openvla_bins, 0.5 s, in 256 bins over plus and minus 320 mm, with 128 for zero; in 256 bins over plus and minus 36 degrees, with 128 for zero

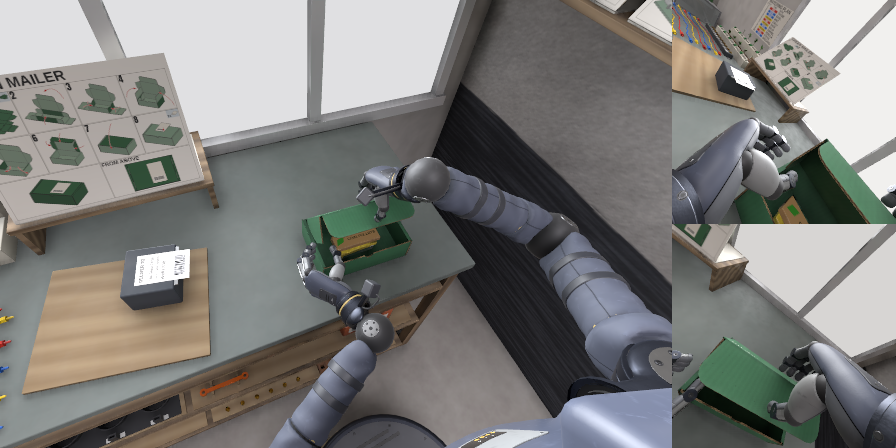R 81 -40 785, -8 56 82, -38 -78 49, 47, tips 15 16 125, 21 78 126, 4 78 125, -12 78 122, -27 80 109. L -30 59 795, 0 -67 74, 100 5 5, 30, tips 15 -25 124, 21 -69 125, 4 -70 125, -12 -70 121, -27 -72 109. Base. Camera 810, 7 -59 -81

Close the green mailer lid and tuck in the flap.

128 128 128 128 128 128 123 128 128 128 128 128 128 128 128 128 128 128 128 128 128 128 90 112 133 40 151 205 116 128 130 128 128 126 128 128 126 128 128 126 128 128 126 128 128 128 128
